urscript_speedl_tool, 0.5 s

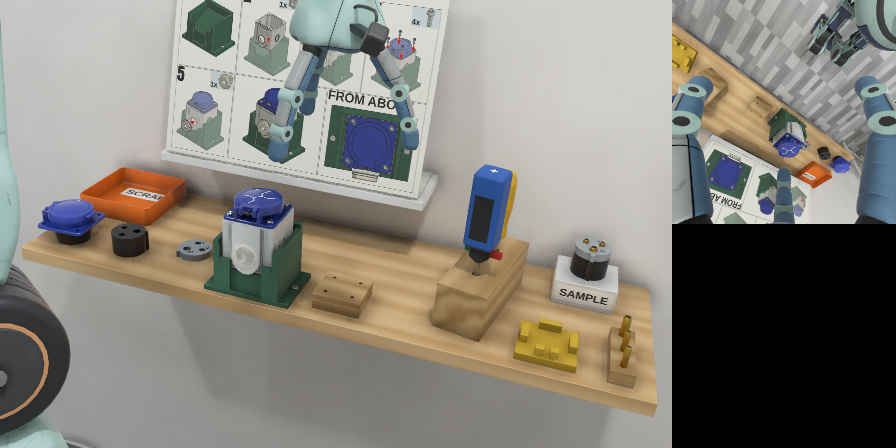R 12 267 737, 0 100 0, -99 0 16, 142, tips 0 -82 147, 71 41 147, -71 41 147. Base. Camera 591, 3 46 89, 100 -6 0

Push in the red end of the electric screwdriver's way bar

speedl(in_tool([0.000, 0.000, 0.000, 0.00, 0.00, 0.00]), a=5)
rq_move(0)
set_thumb([0.000, 0.000, 0.000])
set_index([0.000, 0.000, 0.000])
set_middle([0.000, 0.000, 0.000])
set_base([0.106, -0.130, -0.286])
